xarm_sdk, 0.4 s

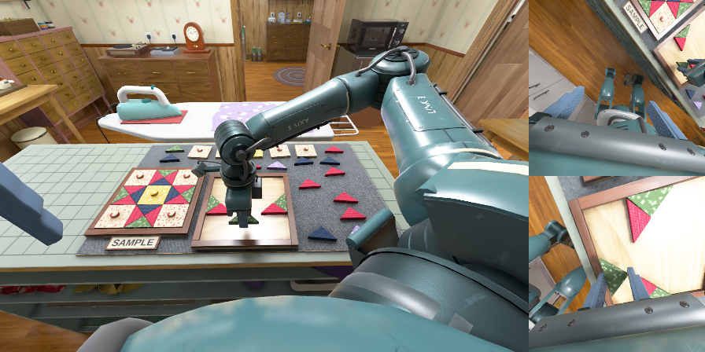R 356 -170 75, 0 -1 -100, 82 -57 0, 36. L 269 106 332, 0 0 -100, 0 -100 0, 110. Base. Head -35 43. Camera 97 -48 468, 60 -42 -68, -58 -82 0
right.set_servo_cartesian([356.1, -170.3, 74.7, 179.9, 0.3, 55.5])
right.set_gripper_position(280)
left.set_servo_cartesian([268.6, 105.8, 332.0, 179.9, -0.1, 0.1])
left.set_gripper_position(850)
base.move(0.0, 0.0, 0.0)
head.move(-35.2, 43.0)

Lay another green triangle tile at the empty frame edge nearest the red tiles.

right.set_servo_cartesian([356.5, -171.2, 37.2, 179.9, -0.2, 55.5])
right.set_gripper_position(256)
left.set_servo_cartesian([268.7, 105.7, 332.0, 179.9, -0.1, 0.1])
head.move(-35.0, 43.0)
